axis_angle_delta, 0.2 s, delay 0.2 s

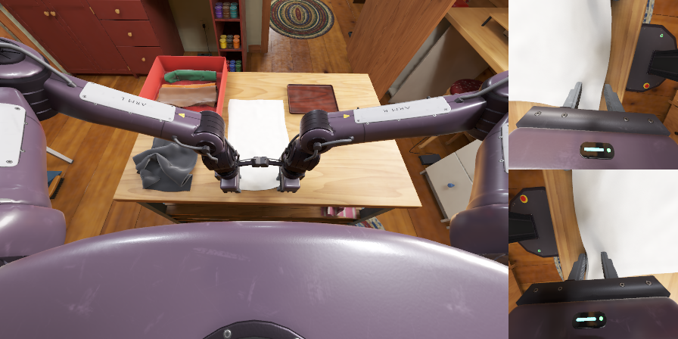R 350 -91 15, 6 14 -99, 100 0 6, 29. L 350 57 15, 7 -14 -99, -100 0 -7, 42. Base. Head 0 63. Camera 98 0 603, 46 0 -89, 0 -100 0

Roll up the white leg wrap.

right position: -0.3 0.0 -0.1; rotation: 0.27 0.96 0.07 0.2; gripper: 1.5
left position: -0.4 0.0 -0.1; rotation: -0.04 1.00 -0.09 0.5; gripper: 3.0
base: 0.0 0.0 0.0
head: 0.1 0.0
